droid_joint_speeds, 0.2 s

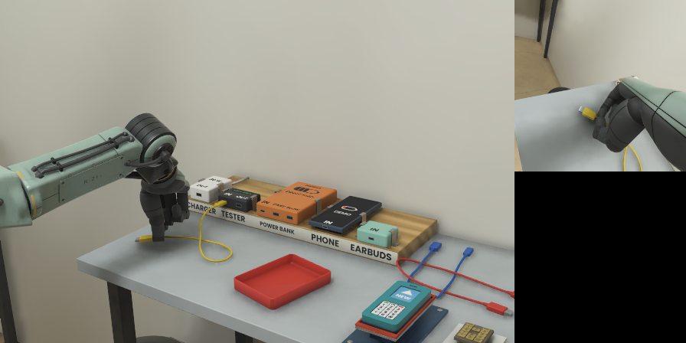R joints -12 3 94 26 -71 -46, 526 198 15, 0 0 -100, 57 82 0, 0, tips 22 47 129, 25 63 131, 8 53 88, -13 48 78. Torso joints 728. Base. Camera 80 -916 543, 48 81 -32, 85 -52 -3

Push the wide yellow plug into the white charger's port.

[0.00, 0.01, 0.08, -0.01, -0.08, 0.04, 1.00, 0.005, 0.020, -0.013, 0.005, -0.027, -0.021, 0.000, 0.000, -0.009, 0.000, 0.000, -0.007, 0.000, 0.000, 0.000, 0.00]
